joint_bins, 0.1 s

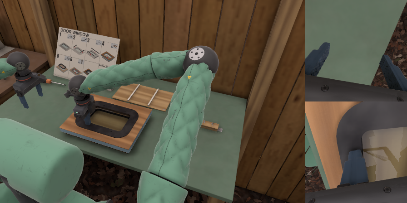R joints 120 16 -111 115 -68 68 5, 584 111 70, 0 0 -100, 100 -9 0, 0. L joints 111 70 -100 118 -79 96 -55, 641 396 122, 0 0 -100, -98 22 0, 88. Torso joints 490. Base. Camera -175 -299 870, 76 11 -64, 14 -99 1

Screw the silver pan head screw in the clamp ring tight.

132 126 124 128 131 124 165 0 128 128 128 128 128 128 128 204 128 128 128 128
